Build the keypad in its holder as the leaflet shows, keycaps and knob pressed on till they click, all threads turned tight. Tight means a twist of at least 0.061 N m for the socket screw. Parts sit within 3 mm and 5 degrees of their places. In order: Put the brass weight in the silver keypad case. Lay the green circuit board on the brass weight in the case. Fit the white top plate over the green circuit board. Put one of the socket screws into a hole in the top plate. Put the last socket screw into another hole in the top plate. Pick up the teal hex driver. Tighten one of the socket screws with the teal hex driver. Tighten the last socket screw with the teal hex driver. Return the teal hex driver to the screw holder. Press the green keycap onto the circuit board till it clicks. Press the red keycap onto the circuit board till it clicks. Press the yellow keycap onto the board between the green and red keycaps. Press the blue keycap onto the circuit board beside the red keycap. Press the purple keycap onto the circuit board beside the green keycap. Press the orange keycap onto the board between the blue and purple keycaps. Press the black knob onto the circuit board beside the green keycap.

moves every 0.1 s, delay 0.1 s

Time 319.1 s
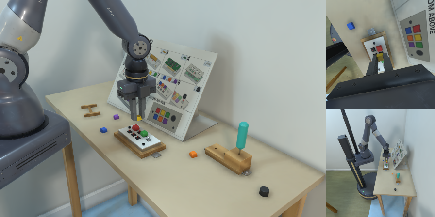C525 R483610458501600500580500561018e444476443

R502515496
R500507499
hold
hold
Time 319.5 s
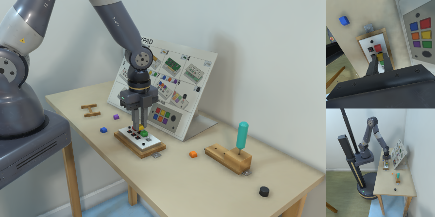C525 R484615457500600500579500561018e450480444

hold
hold
hold
R500501500
hold
hold
R499500499
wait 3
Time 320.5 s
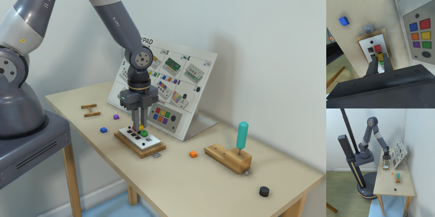C525 R484615457500600500579500561018e450480444

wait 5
R500502499
R500505499
R499507498
R499507499
R499508499
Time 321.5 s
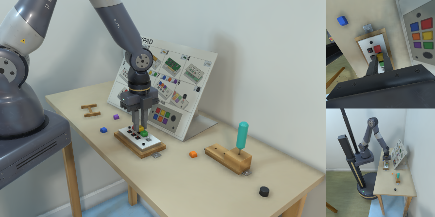C525 R484617457500600500579500561018e452481444

R500508499
R499508499
R499510499
hold
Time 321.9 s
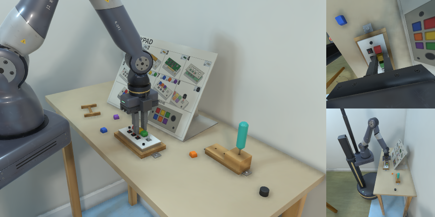C525 R484618457501600500579500561018e453482445

R499509499499500500500
hold
hold
R499505499
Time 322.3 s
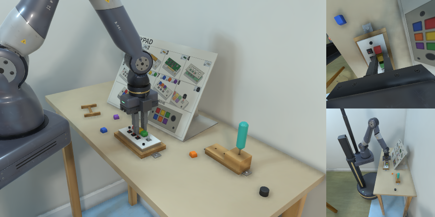C525 R484619457501600499579500561018e453482445

R499501499501500500510
R499500499501500500504
R499499499
R497494499500502501500
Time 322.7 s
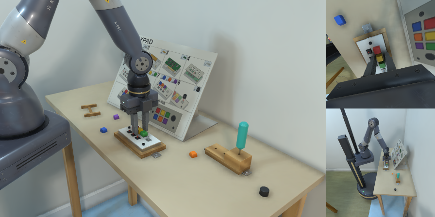C525 R484619457501600500579499561023e453482445

R495488501500506500500
R488482504500516500500
R480480507500526500512
R474485509500535500500
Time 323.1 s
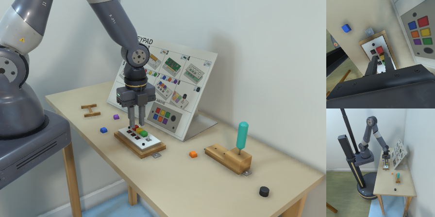C525 R480613458501600500589500546022e448479444

R469493511500542500500
R466497512500545500500
R466499512500546500500
R467501511500546500500
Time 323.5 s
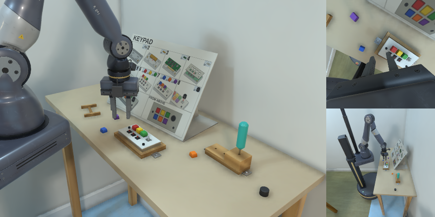C525 R467609464501600499599499486034e438474446

R468504511501544500500
R471511510501538500500
R477517507500531501500
R487517504500519501500
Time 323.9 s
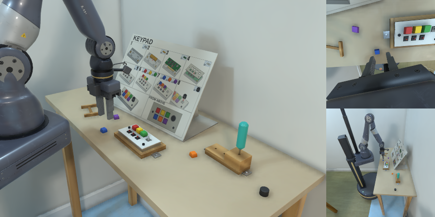C525 R454613469501600500573499432034e433473451

R494513501501509500500
R497508500
R499503499500501500500
hold
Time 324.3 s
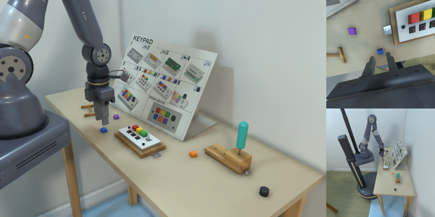C525 R451617470500600500564500423034e436476456

hold
hold
R500506499
R500512499
R500517499500499500500
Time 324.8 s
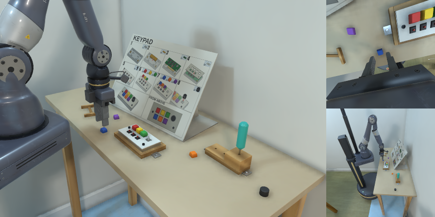C525 R451619469500600500563500423034e437477457

R500518499
R500515499
R500509499
R500504499
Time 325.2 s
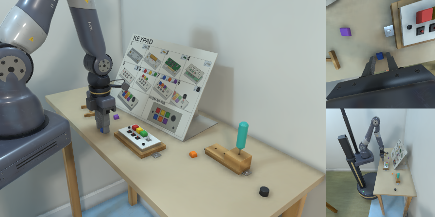C525 R452626469500600500564500423034e443483462

hold
hold
R499500499501500500492
hold
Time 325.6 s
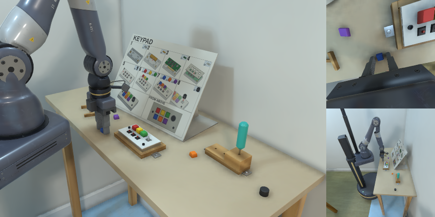C525 R452626469500600500564500423033e444484463

hold
hold
R500501499500500500483
hold
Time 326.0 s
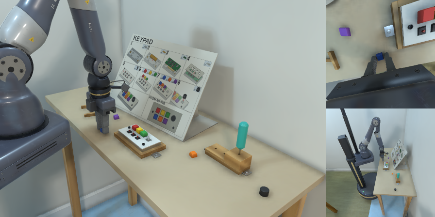C525 R452626469500600500564500423021e444483463

hold
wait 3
R501495499
R502487498
R507476495
